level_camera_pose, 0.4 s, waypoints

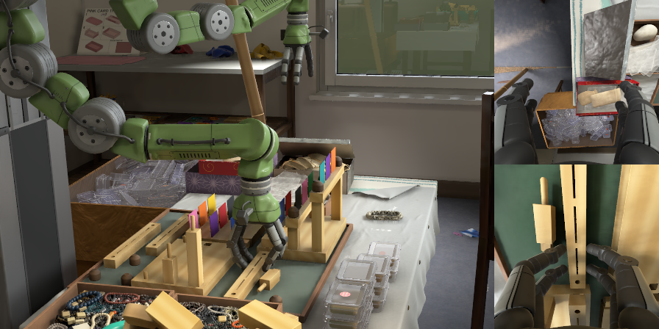R 4 591 1369, 0 100 0, -95 0 32, 29, tips 18 -23 147, 18 23 147, -18 23 147, -18 -23 146. L 137 327 2090, 0 100 0, -35 0 -94, 126, tips 18 74 147, 18 -74 147, -18 -74 147, -18 74 147. Base. Camera 621, -1 27 96, 100 3 0
R501648592500600500405500532029t500500500i500500500m500500500r500500500 L534582772500600500465500406126t500500500i500500500m500500500r500500500 B500500500

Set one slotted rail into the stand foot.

R501646592500600500405500532008t500518493i500475490m500475490r500524491
